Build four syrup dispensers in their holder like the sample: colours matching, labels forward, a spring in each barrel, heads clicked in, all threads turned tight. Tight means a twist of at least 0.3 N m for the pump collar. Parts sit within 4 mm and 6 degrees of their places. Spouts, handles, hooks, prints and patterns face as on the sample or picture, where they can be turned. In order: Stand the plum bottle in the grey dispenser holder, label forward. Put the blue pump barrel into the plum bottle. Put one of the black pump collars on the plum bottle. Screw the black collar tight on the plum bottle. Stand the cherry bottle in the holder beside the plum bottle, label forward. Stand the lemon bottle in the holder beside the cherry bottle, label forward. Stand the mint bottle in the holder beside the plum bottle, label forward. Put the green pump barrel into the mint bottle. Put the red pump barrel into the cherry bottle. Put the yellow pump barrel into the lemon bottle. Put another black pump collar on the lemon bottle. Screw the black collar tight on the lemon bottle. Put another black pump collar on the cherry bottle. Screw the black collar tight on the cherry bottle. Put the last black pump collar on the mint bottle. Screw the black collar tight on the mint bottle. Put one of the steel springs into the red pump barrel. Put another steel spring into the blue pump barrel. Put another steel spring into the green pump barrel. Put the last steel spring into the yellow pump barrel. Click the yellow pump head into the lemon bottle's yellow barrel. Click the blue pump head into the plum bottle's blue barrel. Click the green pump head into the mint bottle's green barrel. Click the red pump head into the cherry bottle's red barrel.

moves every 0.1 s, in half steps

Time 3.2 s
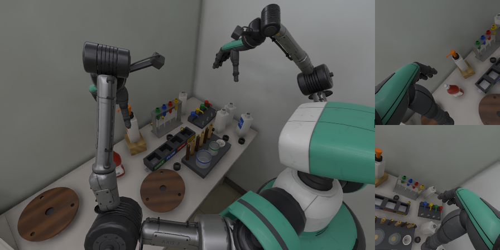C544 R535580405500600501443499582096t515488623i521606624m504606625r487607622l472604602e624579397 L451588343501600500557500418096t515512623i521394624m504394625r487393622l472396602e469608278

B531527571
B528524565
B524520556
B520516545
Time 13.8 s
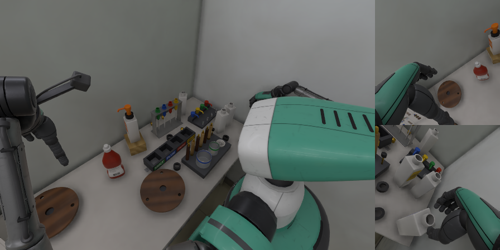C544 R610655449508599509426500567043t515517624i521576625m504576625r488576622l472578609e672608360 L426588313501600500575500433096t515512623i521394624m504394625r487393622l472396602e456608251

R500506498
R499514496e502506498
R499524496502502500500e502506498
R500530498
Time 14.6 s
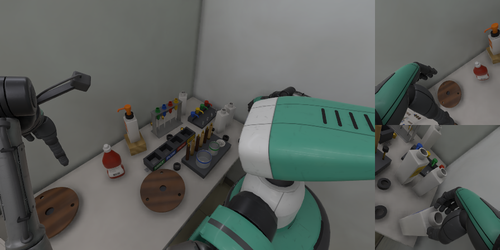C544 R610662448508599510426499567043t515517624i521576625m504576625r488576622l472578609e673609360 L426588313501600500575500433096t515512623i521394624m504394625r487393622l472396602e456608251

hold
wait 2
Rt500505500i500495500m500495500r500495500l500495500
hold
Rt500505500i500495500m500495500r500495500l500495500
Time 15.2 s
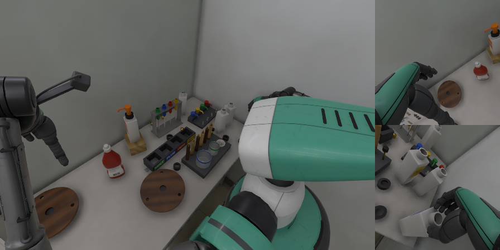C544 R610662448508599510426499567037t515521624i521573626m504572625r488573622l472575609e673609360 L426588313501600500575500433096t515512623i521394624m504394625r487393622l472396602e456607251

Rt500504500i500494500m500495500r500495500l500495500
Rt500504500i500494500m500495500r500495500l500495500
Rt500501500i500494500m500495500r500495500l500495500
Rt500499500i500494500m500495500r500495500l500495500
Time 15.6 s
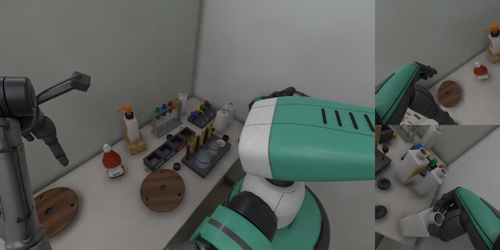C544 R610662448508599510426499567028t515523625i521567626m504566625r488567622l472569609e673609360 L426588313501600500575500433096t515512623i521394624m504394625r487393622l472396602e456607251

Ri500494500m500495500r500495500l500495500
Ri500493500m500495500r500495500l500495500
Ri500493500m500500499r500495500l501495500
Ri500492500r500495500l501495500
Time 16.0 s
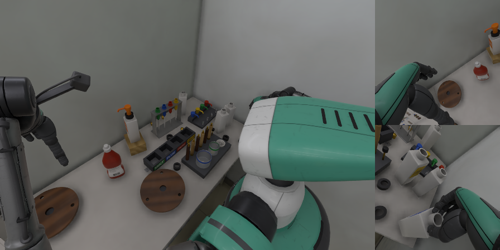C544 R610662448508599510426499567026t515521625i521561626m504562626r488560622l472562609e673609360 L426588313501600500575500433096t515512623i521394624m504394625r487393622l472396602e456608251

Rt500512498i500494498m500497499r500494500l500495500
Rt501522495i500490496m500494499r500496500
Rt502530491i499487494m500492498
R500494500
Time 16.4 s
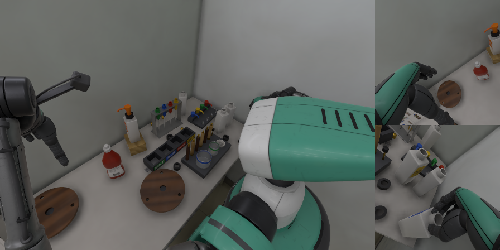C544 R610662448508599510426499567021t515524624i521560626m504562625r488555622l472557609e673609360 L426588313501600500575500433096t515512623i521394624m504394625r487393622l472396602e456608251

R498476500i499485494m501490496r500498500l500498500
R489450496500494500500t502522494i499486495
R476424491500486500500t502518496i499488496m501490497
R462410483500480500500t502519495i499488496
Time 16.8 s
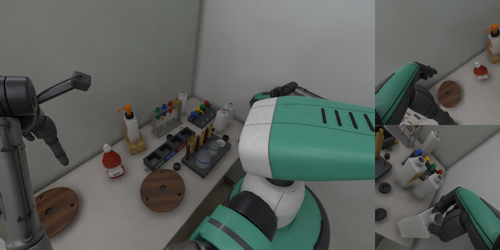C544 R608653447508599510423499564021t515525624i521560626m504562626r488553622l472556609e673609361 L426588314501600500575500433096t515512623i521394624m504394625r487393622l472396602e456607251

R448406478500474500500t502523493i499487495m500490496
R442406475500470500500t502526492i499486495
R440408476500470500500t502527491i498485494m500489495e484508561
R440410476498470500500
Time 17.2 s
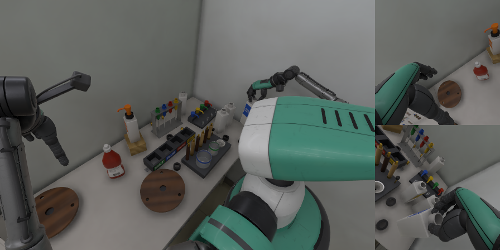C544 R596633443506599512412500547020t516525624i522559626m504562626r488553622l472556609e671609370 L426588313501600500575500433096t515512623i521394624m504394625r487393622l472396602e456608251

R438410476498468500500t502526492
R435418473500466500500
R428432470500464500500
R426450468500462500500
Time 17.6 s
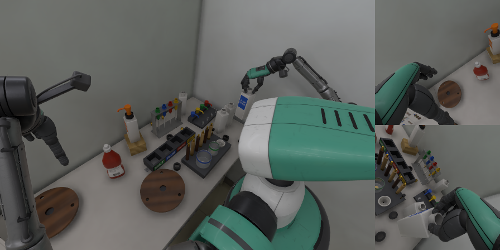C544 R582616437503599513403500524020t516525624i521559626m503562626r488553622l472556609e663610387 L426588313501600500575500433096t515512623i521394624m504394625r487393622l472396602e456608251

R424468469500462500500
R424482469498462500500
R424492467498460500500
R424498467500460500500t501526492m502488495
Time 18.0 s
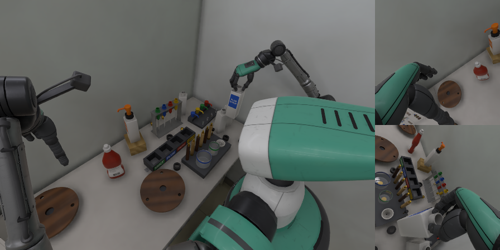C544 R566611430500599513400500495020t516525624i521559626m503562626r488553622l472556609e651613403 L426588314501600500575500433096t515512623i521394624m504394625r487393622l472396602e456608251

R422500467500462500500
R422502469500462502500
R424502469500460502500
R424502469500460500500
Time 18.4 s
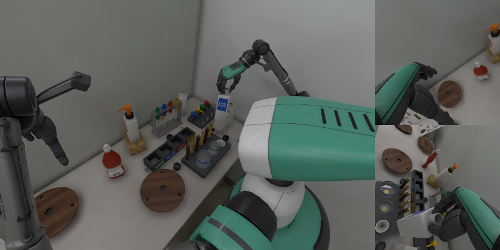C544 R551612425496599513404500471020t516525624i521559626m504562626r488553622l472556609e634618415 L426588314501600500575500433096t515512623i521394624m504394625r487393622l472396602e456608251

R424502467500462500500e409510535
R424502467500462500500e412508528
R424500467500460502500e410504521
R424504467500460500500e405506516
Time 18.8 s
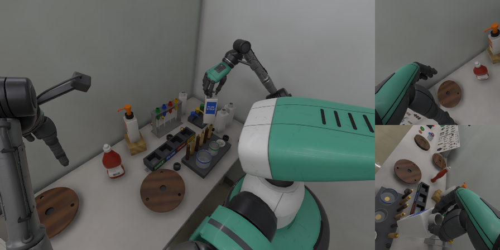C544 R532613417493599511419500441020t515525624i521559626m504562626r488553622l472556609e614620422 L426588313501600500575499433096t515512623i521394624m504394625r487393622l472396602e456608251

R424500469500462502500e408498509
R424504469500462500500i500486495m500487494e409500503
R424500469500462502500e407494497
R424504467500460502500e410492490
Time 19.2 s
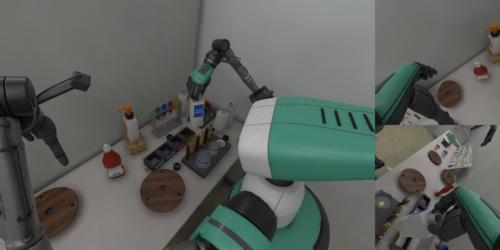C544 R516613411490599508439500421020t515525624i522559626m504562626r488553622l472556609e594619423 L426588314501600500575500433096t515512623i521394624m504394625r487393622l472396602e456607251

R424514467500460500500
R424524469500462500500
R424544469500462500500
R428564470500464502500
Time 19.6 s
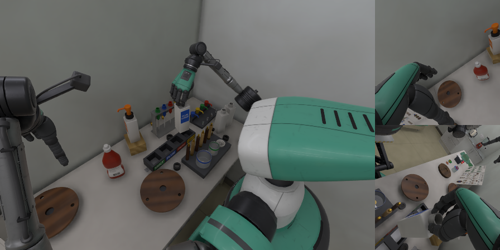C544 R499619404489599505464500407020t515525624i522559626m504562626r488553622l472556609e576619419 L426588313501600500575500433096t515512623i521394624m504394625r487393622l472396602e456608251

R435580473500466502500
R440584476500470502500
R444582477500472500500
R455572481500476500500i498487495m501486493e462514475
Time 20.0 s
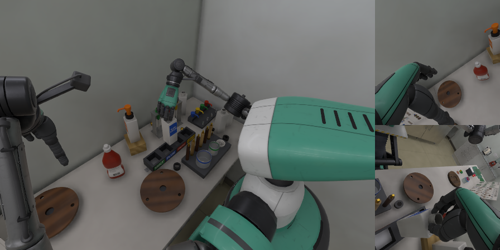C544 R486636399488599502487500401020t515525624i522559626m504562626r488553622l472556609e564625413 L426588314501600500575500433096t515512623i521394624m504394625r487393622l472396602e456608251

R475556487500486502500
R491530494500494502500
R500512498
hold
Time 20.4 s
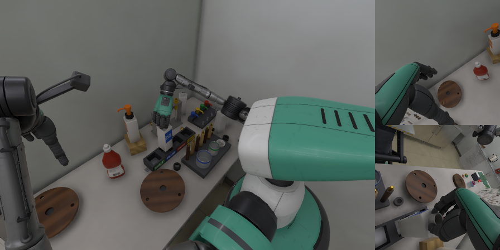C544 R482645397487599501494500400020t515525624i522559626m503561626r488553622l472556609e561627411 L426588314501600500575500433096t515512623i521394624m504394625r487393622l472396602e456608251

R500498500
hold
hold
hold
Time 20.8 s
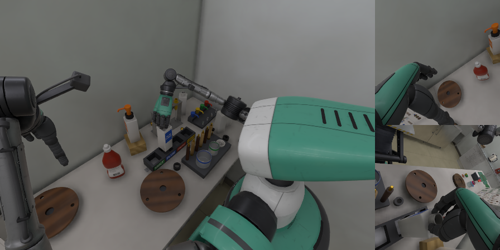C544 R482645397487599501494500400020t515525624i522559626m503561626r488553622l472556609e561627411 L426588313501600500575500433096t515512623i521394624m504394625r487393622l472396602e456608251

hold
R502496500
hold
R502498500
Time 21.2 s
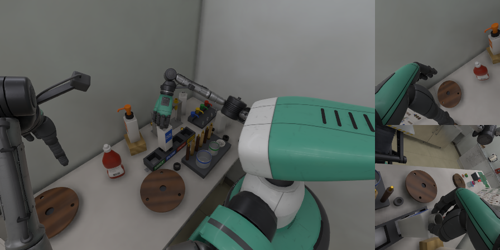C544 R482644397487599501494500400020t515525624i522559626m503561626r488553622l472556609e561627411 L426588313501600500575500433096t515512623i521394624m504394625r487393622l472396602e456608251

hold
hold
R503502495504500501500
R506506491509500502500t501526492m501486492
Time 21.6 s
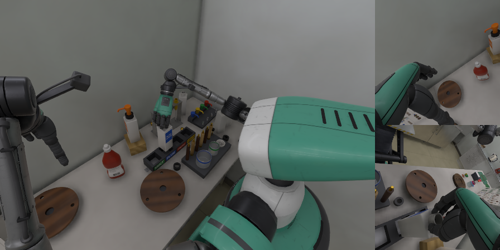C544 R482645397487599502494501400020t515525624i522559626m503561626r488553622l472556609e562627411 L426588313501600500575500433096t515512623i521394624m504394625r487393622l472396602e456608251

R507510486513500503500
R507512484515500505500
R505514487513500503500
R504512491
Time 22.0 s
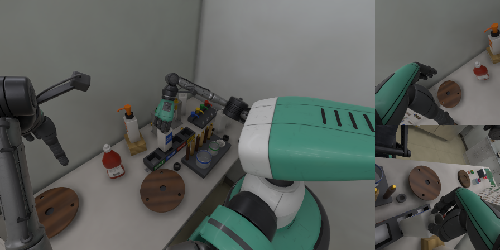C544 R483647394484598512494511401020t515525624i521559626m503561625r488553622l472556609e564629413 L426588313501600500575500433096t515512623i521394624m504394625r487393622l472396602e456608251

R503510495
R501506494
R502502491
R501500487
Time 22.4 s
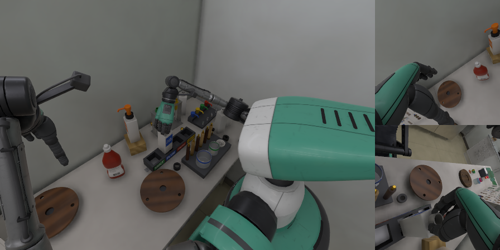C544 R484649393484598512494511401020t515525624i521559626m503561625r488553622l472556609e565630413 L426588314501600500575500433096t515512623i521394624m504394625r487393622l472396602e456608251

R501498487
R502498489
R500500500496500501500
R499502513490500500500
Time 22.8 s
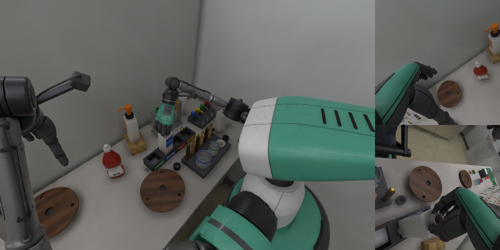C544 R484649391484598511494510401020t515525624i521559626m503561625r488553622l472556609e565631413 L426588313501600500575500433096t515512623i521394624m504394625r487393622l472396602e456608251

R499502523485500499500
R499504523485500499500
R500506520488500500500
R499506516492500500500
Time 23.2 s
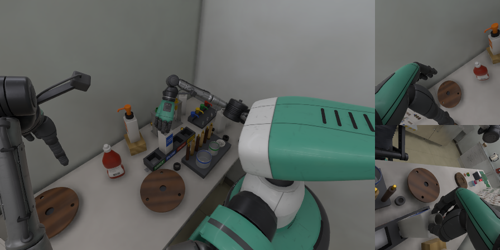C544 R483650395485599503494502400020t515525624i521558626m503561625r488553622l472556609e565632413 L426588314501600500575500433096t515512623i521394624m504394625r487393622l472396602e456608251

R500504510
hold
hold
hold
R500506500
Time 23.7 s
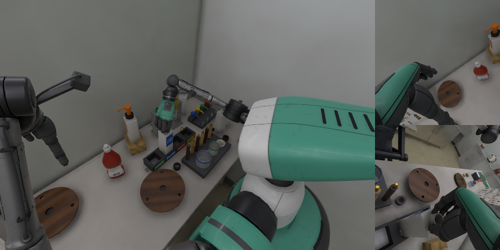C544 R483651397485599500494499400020t515525624i521558626m503561625r488553622l472556609e565632413 L426588313501600500575500433096t515512623i521394624m504394625r487393622l472396602e456608251

R500514500
R500526500
R500532500
R500532502
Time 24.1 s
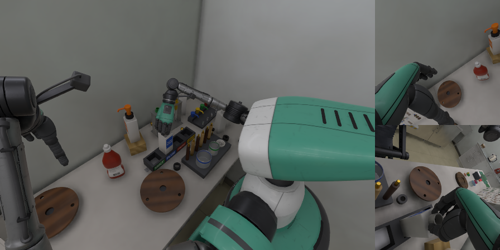C544 R483656397485599500494499400020t515525624i521558626m503561625r488553622l472556609e565635412 L426588313501600500575500433096t515512623i521394624m504394625r487393622l472396602e456608251

R500524502
R500518500
R500512498t500526492i498488496m502486493
hold
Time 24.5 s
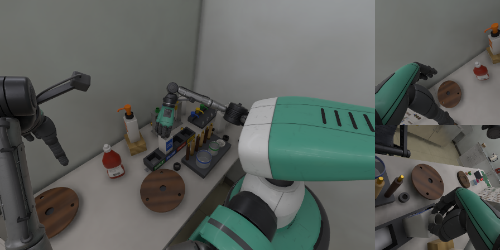C544 R483661397485599500494499400020t515525624i521559626m503561625r488553622l472556609e566637412 L426588313501600500575500433096t515512623i521394624m504394625r487393622l472396602e456608251

R500500500
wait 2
Rt500520495i500491497m501489496
Rt500507499i500497499m501496499
Rt500499500i500501500m500501500r500501500l500501500
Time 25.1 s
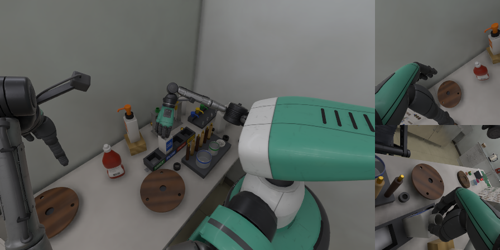C544 R483661397485599500494499400021t515524625i520559626m503562625r488553622l472556609e566637412 L426588313501600500575500433096t515512623i521394624m504394625r487393622l472396602e456608251

Rt500499500r500502500l500502500
Rt500499500i499502500m500502500r500503500l500503500
Rt500498500i500502500m500502500r500503500l500503500
Rt500496499i500507499m500505499r500507500l500507500
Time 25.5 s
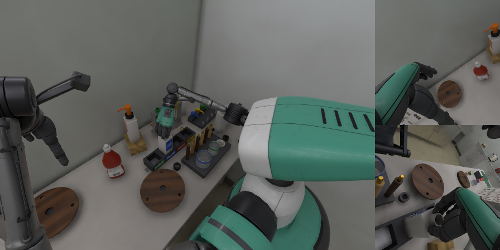C544 R483661397485599500494499400027t515522625i520562626m503565626r488556622l472559609e566637412 L426588313501600500575500433096t515512623i521394624m504394625r487393622l472396602e456608251

Rt500493499i500515499m500511499r500515500l500513500
Rt500495500i501513500r500519500l500517500
Rt500498500l500514500
Rt500501500
